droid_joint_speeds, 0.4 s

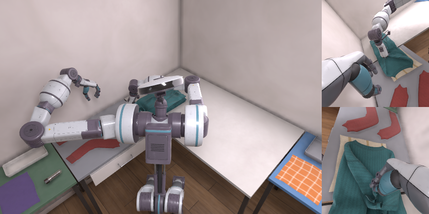R joints 115 2 -92 97 85 -78 -12, 528 256 51, 14 -41 -90, -27 86 -43, 0, tips 20 54 153, 34 58 154, 6 65 154. L joints 106 116 -57 123 122 -75 -32, 401 533 307, -7 7 -100, -74 67 10, 40, tips 21 -28 153, 30 -88 154, 6 -88 154. Torso joints 370. Base. Camera -788 -133 1292, 74 10 -66, 9 -99 -5

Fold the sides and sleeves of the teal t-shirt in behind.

[0.00, 0.00, 0.00, 0.00, 0.00, 0.00, 0.00, 0.70, -0.004, -0.108, 0.022, 0.003, 0.091, 0.016, -0.002, 0.071, 0.009, 0.00, 0.00, 0.00, 0.00, 0.00, 0.00, 0.00, 0.66, 0.000, 0.000, 0.000, 0.000, 0.000, 0.000, 0.000, 0.000, 0.000, 0.000, 0.000, 0.000, 0.000]
